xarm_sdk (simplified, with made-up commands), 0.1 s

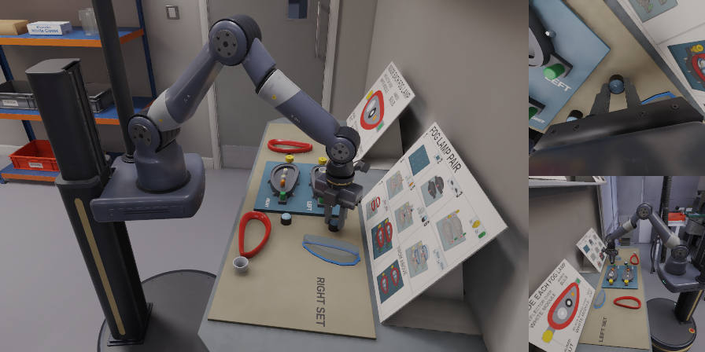R 538 -227 33, 1 0 -100, 75 -67 0, 27. Base. Camera 307 -953 625, 6 85 -52, 100 -7 -1
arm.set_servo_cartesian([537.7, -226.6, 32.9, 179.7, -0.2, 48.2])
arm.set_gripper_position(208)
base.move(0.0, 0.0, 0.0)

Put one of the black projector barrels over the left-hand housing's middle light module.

arm.set_servo_cartesian([537.7, -225.9, 44.0, 179.7, -0.2, 48.2])
arm.set_gripper_position(156)
